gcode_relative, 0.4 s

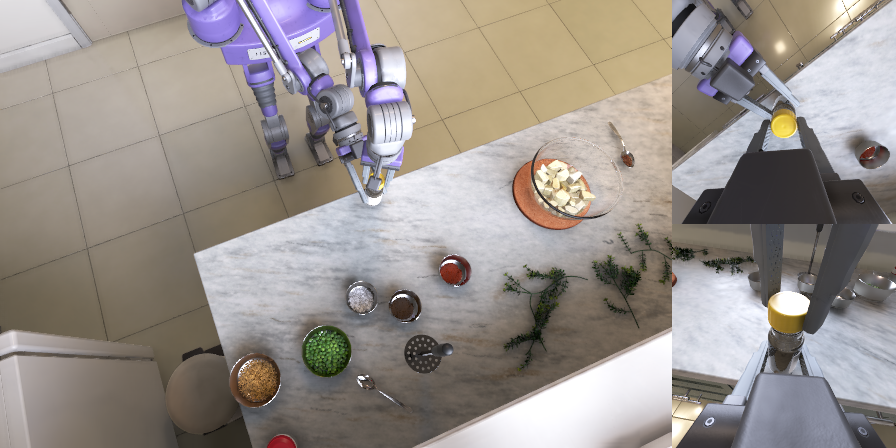R 647 30 46, 86 9 -50, 10 -99 0, 42. L 647 30 122, 0 0 -100, 52 85 0, 38. Camera 994 -209 1008, -30 12 -95, 37 93 0

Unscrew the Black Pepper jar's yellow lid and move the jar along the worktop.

T1 G91 G1 X7.5 Y-27.8 Z0.0 A0.1 B0.0 C-1.4 S32.2
T2 G91 G1 X5.0 Y12.4 Z8.3 A0.0 B0.0 C0.0 S28.3
